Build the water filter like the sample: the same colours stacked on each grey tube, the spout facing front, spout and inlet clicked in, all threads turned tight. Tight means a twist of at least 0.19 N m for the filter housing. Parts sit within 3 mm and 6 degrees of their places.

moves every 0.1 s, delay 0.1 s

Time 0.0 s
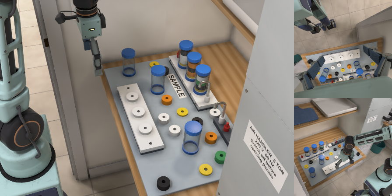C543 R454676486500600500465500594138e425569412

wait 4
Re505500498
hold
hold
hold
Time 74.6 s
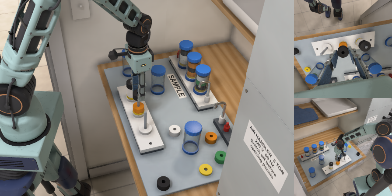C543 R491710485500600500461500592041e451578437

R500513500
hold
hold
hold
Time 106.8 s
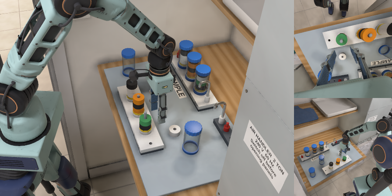C543 R511715467499600500467500594058e461584427

R532526501500514499500
R521525500500511499500
R509520500500506499500
R502512501500502499500
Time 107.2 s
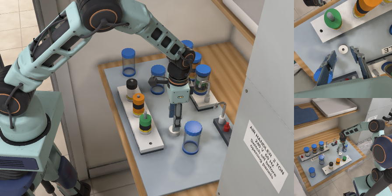C543 R524726467499600500488500599058e473595430

hold
R500501500
hold
hold
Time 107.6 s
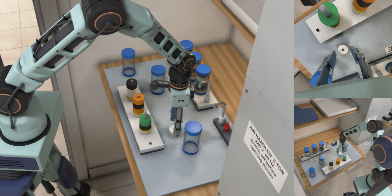C543 R525729468500600500490500599058e475596431

R500511500
R500522500e511512500
R500519500
R500508500
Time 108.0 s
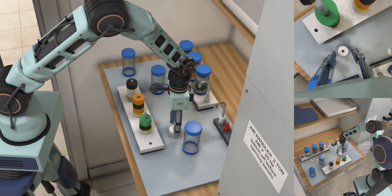C543 R525733468500600500490500599058e477599431

hold
hold
R500500500500500500479
hold
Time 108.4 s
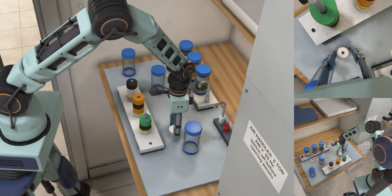C543 R525735468500600500490500599058e478600431

hold
hold
hold
hold
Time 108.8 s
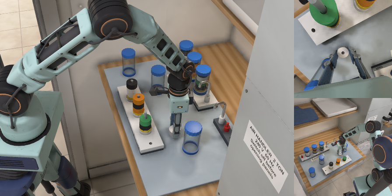C543 R525735468500600500490500599041e478600431

R500499499
R500492499
R499483500
R492470499
R483460498
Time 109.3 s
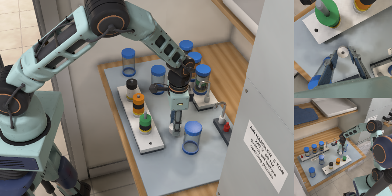C543 R524730467500600500490500599041e476598431

R474455497
R470455497
R467455496
R465459496
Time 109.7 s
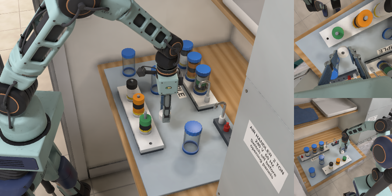C543 R513711466501600500490500599041e461584428

R465470497
R469483498
R480499498
R491510499
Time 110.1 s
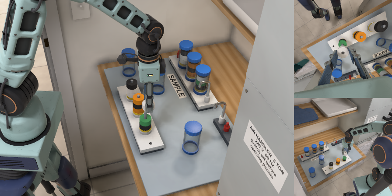C543 R499700464501600500489500599041e443574428

R498510500
R500504500
hold
hold
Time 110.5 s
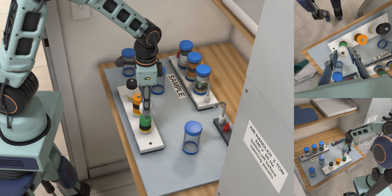C543 R498703464500600500490500599041e443574428

R500506500
R500512501
R500519501
R500522500
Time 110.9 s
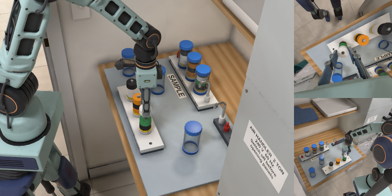C543 R498707464500600500490500599041e445575428

R500516500
R499508500
hold
hold
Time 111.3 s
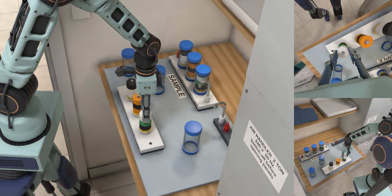C543 R498713464500600500489500599041e450577429

hold
R501500500500501500510
R501500500500501500508
hold
hold
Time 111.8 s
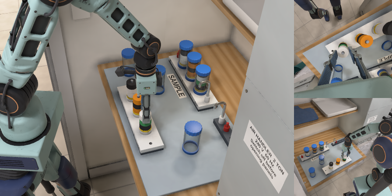C543 R498712464500600500490500600049e450578429

R499499500
R499493500e495498495
R500485500
R504478500501499499500
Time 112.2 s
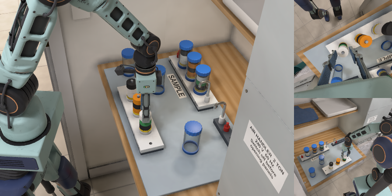C543 R498710464500600500490500600049e449577428

R511476502
R527487504500498499500
R543502507500497498483
R551512508500497497500
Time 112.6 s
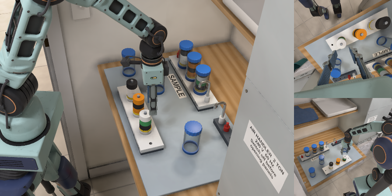C543 R506703466502600500488500599049e447576427

R553515508500497496500
R552516508501497496500
R554516508501497496500
R554516508500497496500
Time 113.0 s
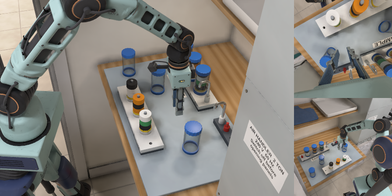C543 R529710469506600501483499599032e464586428

R553516509500498496500
R554516509501497496500
R553514509501497497500e530537505
R551508509501497497500e527537507
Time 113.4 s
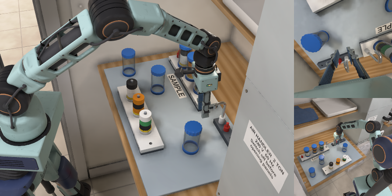C543 R552716473509600502479499598032e478601431

R545503510e521534510
R530505507500498498500e514526509
R516509504
R506507502
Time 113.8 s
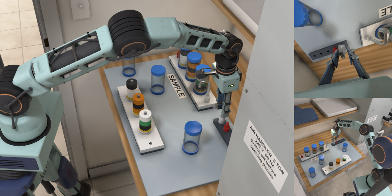C543 R568719477510599503477499597032e488616435

hold
R500500500
hold
R500501500
R500507500
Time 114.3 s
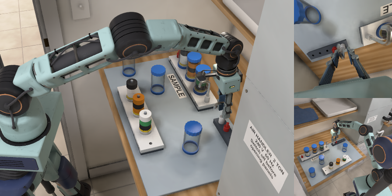C543 R569720477511599503476500597032e489618436

R500512500
R500511500
R500505500
hold
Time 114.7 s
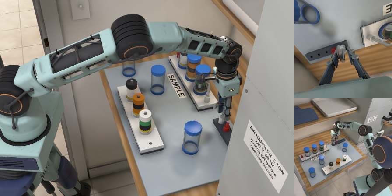C543 R569724477511599503476500597032e490619436

hold
R500500500500500500468
hold
hold
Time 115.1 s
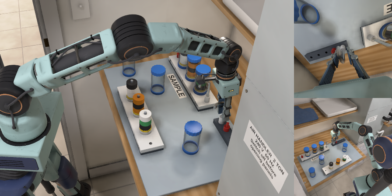C543 R569724477511599503476500597024e490619436

hold
hold
hold
R500499500
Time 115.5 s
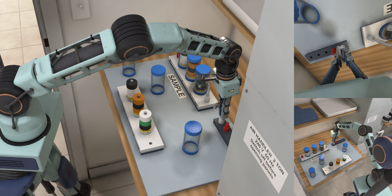C543 R569724477511599503476500597008e490619436

R501493500
R500486500
R495482498
R486483495500500499500
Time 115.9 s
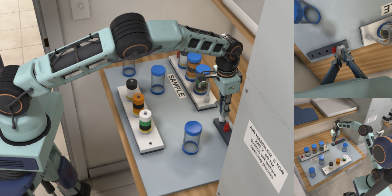C543 R569721477511599503476500597008e489618436

R472491491
R459498487
R452497483
R450492482
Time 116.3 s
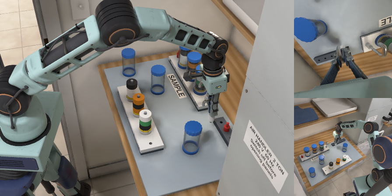C543 R555717472513599503476500597008e482605431

R449491481e469466484
R450492481
R451494480
R451495479500500502500
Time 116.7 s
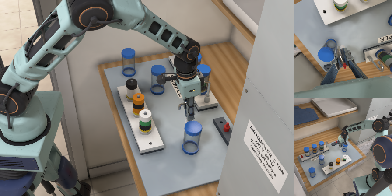C543 R533713464513599503476500597008e468590425

R451496478
R451499477
R454503478
R460507481
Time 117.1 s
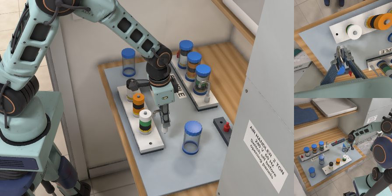C543 R512712454513599504476500597008e453579422

R474512488
R489514495
R497510499
hold
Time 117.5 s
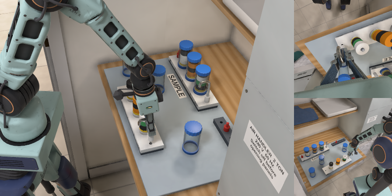C543 R502717449512599503476499597008e448577422

hold
hold
R501506500500499500500
R500512500500498500500
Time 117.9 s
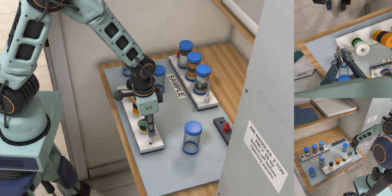C543 R502718449512599503476500597008e448577422

R500515500
R500514499
R500512500
R499512500
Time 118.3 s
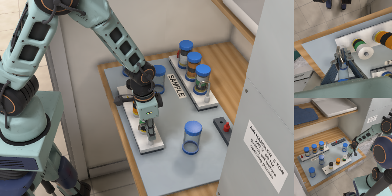C543 R503722449512599504474500597008e453579423

R499513500
R499512500
R499505500
R499499499
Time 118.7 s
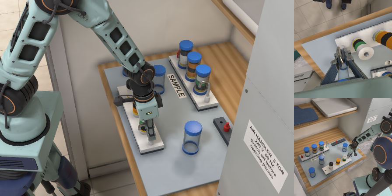C543 R503723449512599503475500597008e453579423

R499497500
hold
hold
R500497500
R500500500
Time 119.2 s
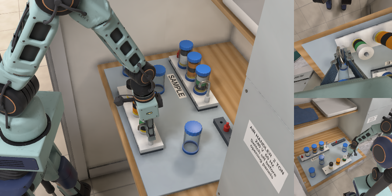C543 R502723449511599503475500597008e453579423

hold
hold
hold
R500500500500500500513
hold
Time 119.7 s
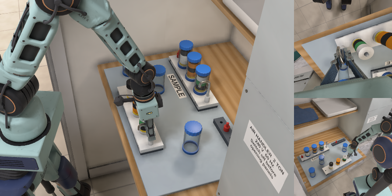C543 R502723449511599503475500597008e453579423

hold
hold
R499499500500500500504
R500493500
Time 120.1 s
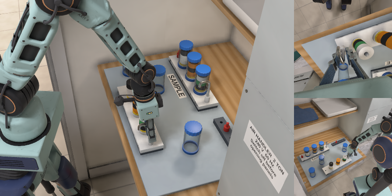C543 R502723449511599503475500597022e453579423

R502486500
R513480503
R527477508
R537482516500500500500
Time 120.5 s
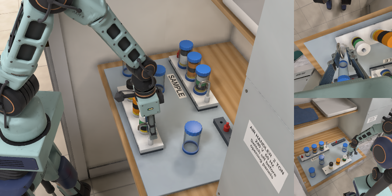C543 R504717450512599503475500597025e449578422

R541489524
R542496529
R543500531500500499500
R544504526
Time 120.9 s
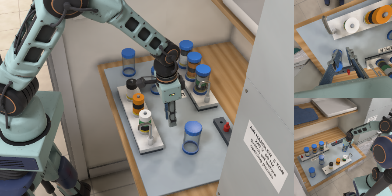C543 R521711459511599503475500597026e458582424

R547505518
R550508510501500498500
R551510505
R549510500e529533500
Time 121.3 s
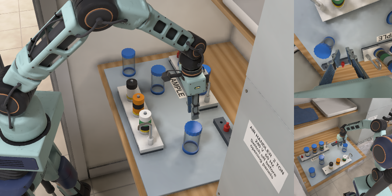C543 R542714468512599503475500597025e472594428

R550509497e528535500
R548505496500500499500e525535503
R543502498500500500500e521534506
R529504499e517527506
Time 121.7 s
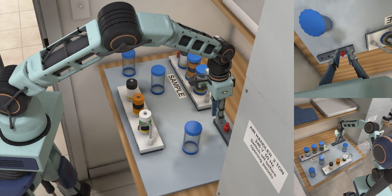C543 R563717467512599504475499597025e484609429

R515509500
R506507500500500499500
hold
hold
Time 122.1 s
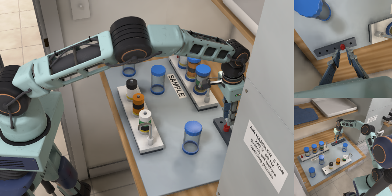C543 R571720467511599504475499597025e489618431

hold
R500511500
R500520500
R500517500
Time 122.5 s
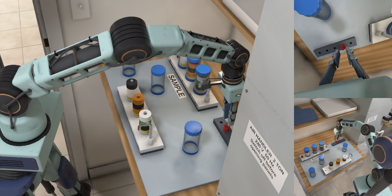C543 R572722467511599504475499597026e490618431

R500507500
hold
hold
R500500500500500500474
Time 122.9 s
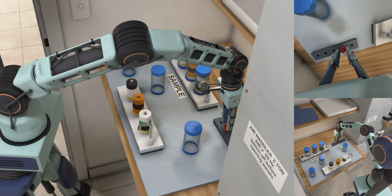C543 R572726467511599504475499597025e491621431

hold
hold
hold
hold
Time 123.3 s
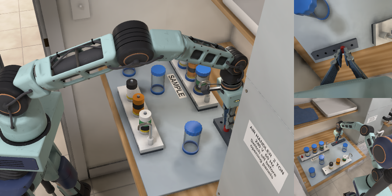C543 R572726467511599504475499597009e491620431

hold
R500499500
R501493500
R500486500
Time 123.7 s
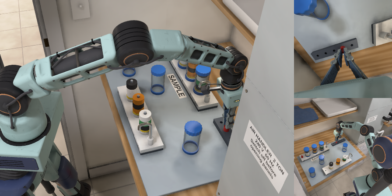C543 R572726467511599504475499597008e491620431

R494481503
R486481508
R473487517
R462495525500500500500
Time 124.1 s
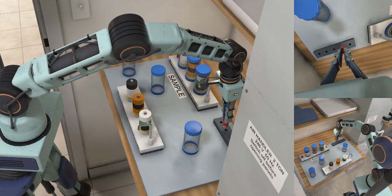C543 R569719469512599504475499597008e488615431

R456498528
R456496529
R456495529e482478511
R455496530e482480511
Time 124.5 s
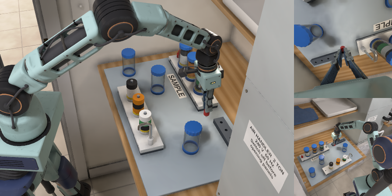C543 R551717480513599504475500597008e480602435

R455496530e481481513
R455495529e481482515
R456495528e481484515
R456496529e481486515
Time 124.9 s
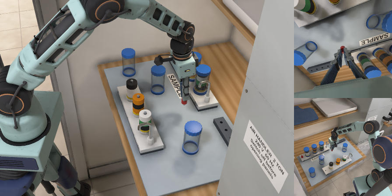C543 R531715493512599504475500597008e471594441

R455496529e482488515
R456496529
R456496529
R455497529
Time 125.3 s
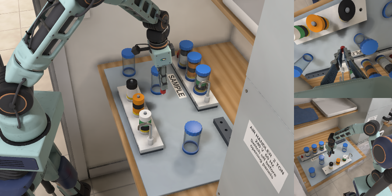C543 R512713505512599504475500597008e462588448

R454499528
R454502525500500501500
R455508521
R460513516
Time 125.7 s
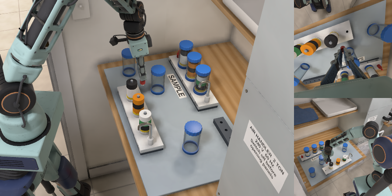C543 R492713517512599503475500597008e454584456

R474515509
R488515504
R497510501
hold
